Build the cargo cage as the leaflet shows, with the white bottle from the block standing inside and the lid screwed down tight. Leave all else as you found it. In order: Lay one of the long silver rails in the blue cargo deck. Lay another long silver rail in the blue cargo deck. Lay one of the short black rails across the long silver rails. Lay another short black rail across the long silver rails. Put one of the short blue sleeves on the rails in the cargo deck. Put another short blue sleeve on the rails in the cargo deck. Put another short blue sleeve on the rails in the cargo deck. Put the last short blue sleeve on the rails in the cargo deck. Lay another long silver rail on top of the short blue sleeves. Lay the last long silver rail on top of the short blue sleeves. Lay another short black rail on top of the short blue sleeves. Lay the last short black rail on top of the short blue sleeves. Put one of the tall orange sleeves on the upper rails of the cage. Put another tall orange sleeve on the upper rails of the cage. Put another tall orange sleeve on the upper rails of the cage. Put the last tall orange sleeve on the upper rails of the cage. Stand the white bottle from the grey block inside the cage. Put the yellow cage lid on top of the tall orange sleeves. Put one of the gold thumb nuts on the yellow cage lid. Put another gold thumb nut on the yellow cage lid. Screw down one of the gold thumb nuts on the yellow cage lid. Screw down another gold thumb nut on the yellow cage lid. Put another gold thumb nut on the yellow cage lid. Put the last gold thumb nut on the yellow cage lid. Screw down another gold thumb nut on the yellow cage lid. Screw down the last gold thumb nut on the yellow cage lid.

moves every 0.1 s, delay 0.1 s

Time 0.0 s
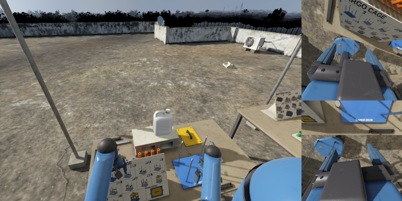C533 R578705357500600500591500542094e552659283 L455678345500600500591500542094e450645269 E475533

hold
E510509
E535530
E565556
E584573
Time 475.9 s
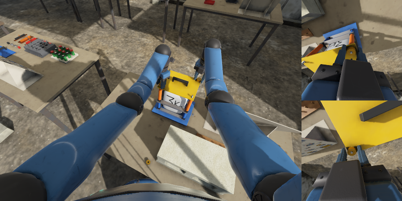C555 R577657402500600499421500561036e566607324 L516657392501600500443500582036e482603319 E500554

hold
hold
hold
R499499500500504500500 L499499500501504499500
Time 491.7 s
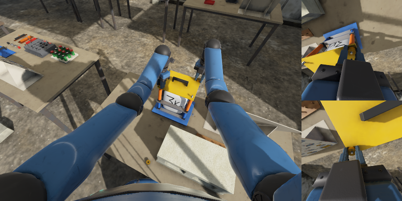C555 R577657402499600499421500562024e566606324 L516658392502600500443501582026e482603319 E500554

R499500500501522500500 L499500500501521500500
R499500500500541500500 L499500500500540500500
R499500500500550500500 L500500500500549500500
R499500500500552500500 L500500499500550500500
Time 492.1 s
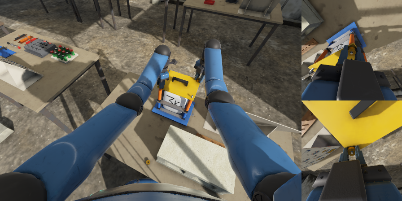C555 R577658402499600499445500584024e566607324 L516658392501600500471500596026e482603319 E500554

R499500500500552500500 L500500499500550500500
R499500500500552500500 L500500499500550500500
R499500500500552500500 L500500499500550500500
R499500500500552500500 L499500498500550500500
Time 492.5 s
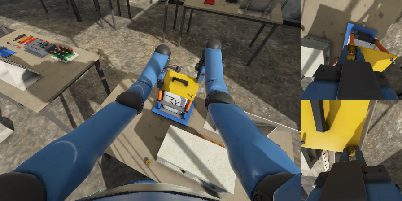C555 R577658402499600500521500598024e566607324 L516658392501600499545500589026e482602320 E500554

R499500500500552500500 L499500498500550500500
R499500500500552500500 L499500498500550500500
R499500500500552500500 L499500498500550500500
R500500500500552500500 L499500498499551500500
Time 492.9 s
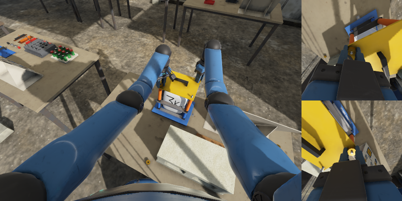C555 R577658402499600501584500554024e566608323 L516658392500600499594500533026e482601320 E500554

R500500500500552500500 L498500498499550500500
R500500500500552500500 L498500498499550500500
R499500500500552500500 L497500498499550501500
R500500500500552500500 L497500498500550501500
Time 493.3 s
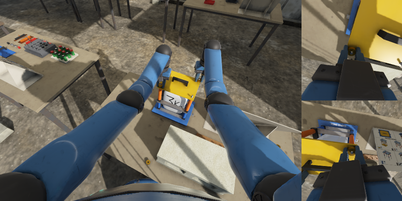C555 R577658402500600501597500478024e566608323 L517658392500600499591500458026e482601320 E500554

R500500500500552500500 L497500498500550501500
R500500500500552500500 L497500498499550501500
R500500500500552500500 L497500499500550501500
R500500500500552500500 L497500499500550501500
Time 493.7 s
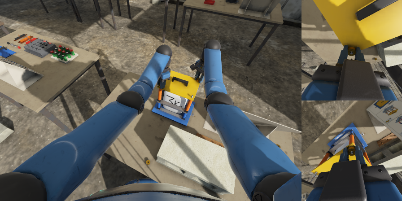C555 R577658402501600501553500415024e566608323 L517658392499600500537500407026e483601319 E500554

R500500500500552500500 L497500499500550501500
R500500500500549500500 L496500499500550501500
R500500500500532500500 L497500500500551501500
L498500500500547500500
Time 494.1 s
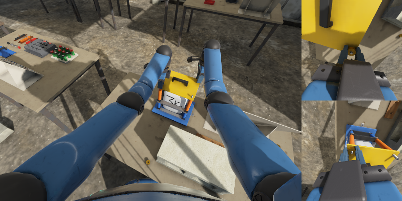C555 R577658402501600500480500402024e566607324 L516658392499600501463501407026e482603319 E500554

L499500499500530500500
hold
L499500498
hold
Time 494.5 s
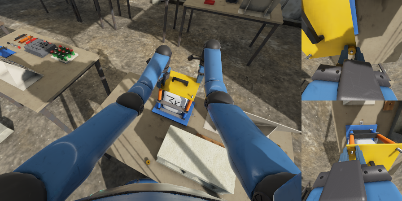C555 R577658402501600500471500404025e566607324 L516658392500600502426501433024e482603319 E500554

R499500500500504500500 L499500498500503500500
R499500500500518500500 L499500498500517500500
R500500500501530500500 L499500498500530500500
R500500500501523500500 L499500498499522500500
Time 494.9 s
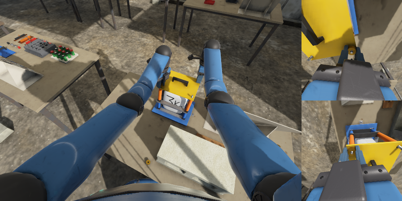C555 R577658402501600499461500408026e566607324 L516658392500600502420501441024e482603319 E500554

L499500498499509500500
hold
hold
L499500498500518501500
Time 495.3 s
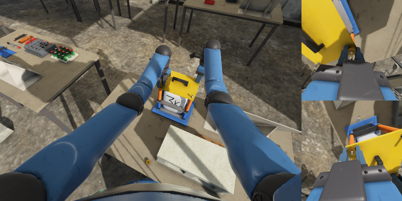C555 R577658402501600500444500417026e566607324 L516658392500600502410501457024e482603319 E500554

L499500498500532501500
L499500498500524500500
hold
hold
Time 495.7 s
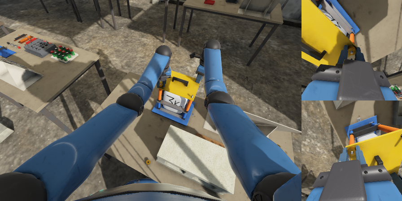C555 R577658402501600500443500418026e566607324 L516658392500600502401501484026e482604319 E500554

hold
R500500500500501500515 L498500499499501501515
R500500500500501500510 L498500499499501501511
L498500499500501500500
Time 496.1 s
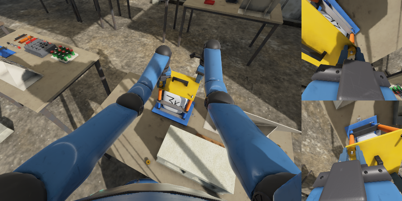C555 R577658402500600500443500418026e566607324 L517658392500600501401500486025e482603319 E500554

hold
R499499500
hold
R500494499 L500494499
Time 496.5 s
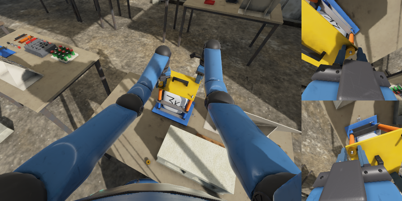C555 R577658402501600500443500418036e566607324 L516658392500600502401501486036e482604318 E500554

R500484499 L500484500
R497476499500500498500 L494477503500499500500
R492471497499501496500 L483474507500497500500
R483471495500503494500 L469479512500494500500
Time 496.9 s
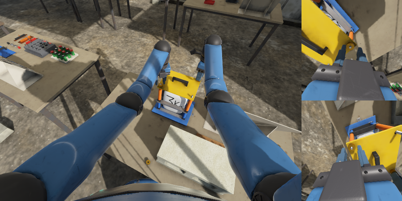C555 R576650402502600500442501418036e565606324 L514651393500600502401500485036e481603319 E500554

R471475495502505490500 L456490517500492500500
R461483495505507490509 L449498518499491500500
R454489495510508493500 L447500516499490500500
R452497491513508497500 L448500514500490500500
